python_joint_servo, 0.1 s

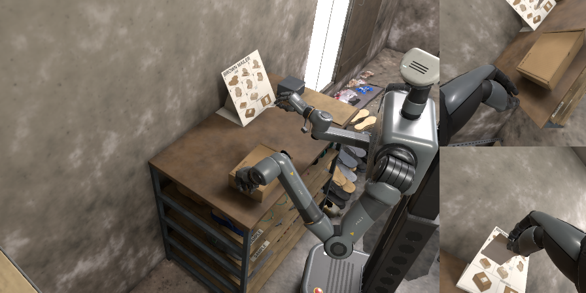R joints -19 13 -13 121 -82 -31 86, 535 -270 212, 83 -30 -47, 45 -15 88, 0, tips 17 41 123, 24 54 124, 6 54 124, -13 51 121. L joints 14 25 2 125 46 -100 -13, 518 233 171, -1 0 -100, -76 65 1, 5, tips 17 -36 124, 24 -57 125, 6 -57 124, -14 -58 121. Torso joints 716. Base. Camera 296 1144 1249, 26 -69 -68, -94 -35 0
right.servo_j([-0.329, 0.230, -0.220, 2.106, -1.429, -0.547, 1.495])
right.gripper.move(0.000)
right.move_thumb(0.017, 0.041, 0.123)
right.move_index(0.024, 0.054, 0.124)
right.move_middle(0.006, 0.054, 0.124)
right.move_ring(-0.013, 0.051, 0.121)
left.servo_j([0.246, 0.428, 0.038, 2.175, 0.802, -1.739, -0.230])
left.gripper.move(0.005)
left.move_thumb(0.017, -0.036, 0.124)
left.move_index(0.024, -0.057, 0.125)
left.move_middle(0.006, -0.057, 0.124)
left.move_ring(-0.014, -0.058, 0.121)
torso.move(0.716)
base.move(0.000, 0.000, 0.000)

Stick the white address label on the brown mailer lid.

right.servo_j([-0.307, 0.228, -0.385, 2.112, -1.482, -0.686, 1.460])
right.move_thumb(0.018, 0.050, 0.120)
right.move_index(0.024, 0.049, 0.122)
right.move_middle(0.006, 0.051, 0.123)
right.move_ring(-0.013, 0.051, 0.120)
left.servo_j([0.363, 0.399, -0.074, 2.070, 0.818, -1.711, -0.262])
